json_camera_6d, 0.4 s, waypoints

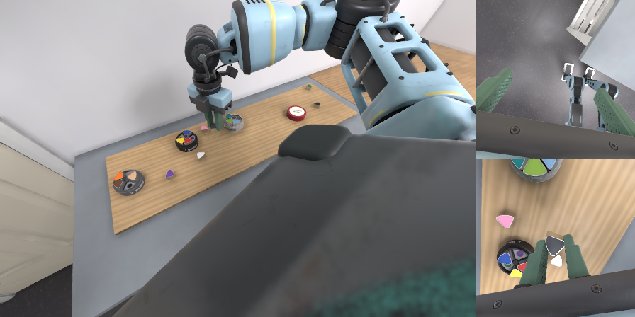R -74 -108 502, 1 59 81, 86 40 -30, 23. L -386 262 123, 1 58 81, 70 -58 42, 110. Base. Head -46 54. Camera 1252, 0 -58 -81
{"right": {"position": [-0.074, -0.108, 0.502], "rotation": [0.504, -0.702, 0.504, 0.864, 0.405, -0.300], "gripper": 0.023}, "left": {"position": [-0.386, 0.262, 0.123], "rotation": [-0.717, -0.563, 0.411, 0.697, -0.584, 0.416], "gripper": 0.110}, "base": [0.000, 0.000, 0.000], "head": [-0.800, 0.949]}

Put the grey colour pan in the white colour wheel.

{"right": {"position": [-0.037, -0.169, 0.549], "rotation": [0.954, -0.244, 0.172, 0.299, 0.775, -0.557], "gripper": 0.020}, "left": {"position": [-0.386, 0.262, 0.124], "rotation": [-0.717, -0.562, 0.411, 0.697, -0.584, 0.417], "gripper": 0.110}, "base": [0.000, 0.000, 0.000], "head": [-0.799, 0.948]}
